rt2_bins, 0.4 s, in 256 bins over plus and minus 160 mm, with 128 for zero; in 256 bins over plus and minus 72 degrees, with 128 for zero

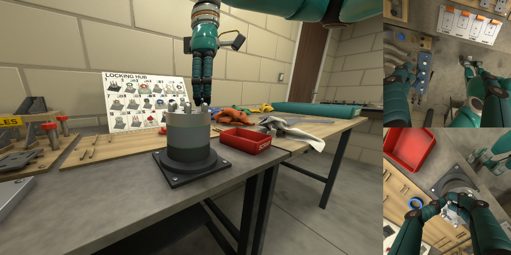R 401 -286 1004, 0 0 -100, -64 77 0, 0, tips 0 -9 145, 12 8 146, -12 8 147. L 339 403 1263, 0 0 -100, 0 -100 0, 126, tips 0 75 145, 12 -74 147, -12 -74 147. Base. Head -40 15. Camera 175 -60 1018, 74 -62 -26, -64 -77 0

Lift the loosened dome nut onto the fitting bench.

0 129 129 130 128 129 192 255 128 128 128 128 128 128 128 128 128 128 128 128 128 128 128 0 128 128 128 128 128 128 128 128 128 128 128 128 128 128
